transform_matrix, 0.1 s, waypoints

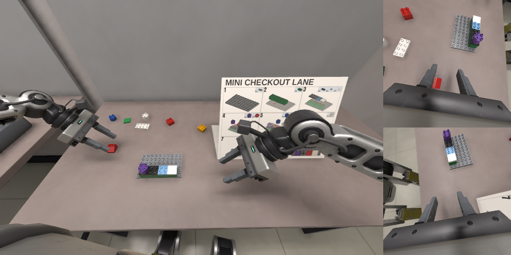R 307 -50 106, -12 58 -81, 98 21 0, 48. L 351 366 79, 11 -59 -80, -98 -18 0, 48. Base. Camera 119 15 457, 68 13 -72, 19 -98 0
right matrix: -0.163 0.979 -0.125 0.307 0.791 0.205 0.577 -0.050 0.590 -0.004 -0.807 0.106; gripper: 0.048
left matrix: 0.145 -0.983 0.109 0.351 -0.783 -0.181 -0.595 0.366 0.605 0.001 -0.796 0.079; gripper: 0.048
base: 0.000 0.000 0.000

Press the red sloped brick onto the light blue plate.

right matrix: -0.163 0.979 -0.125 0.307 0.791 0.206 0.577 -0.050 0.590 -0.005 -0.807 0.106
left matrix: 0.158 -0.980 0.122 0.357 -0.754 -0.199 -0.626 0.384 0.638 0.007 -0.770 0.068
base: 0.000 0.000 -0.001
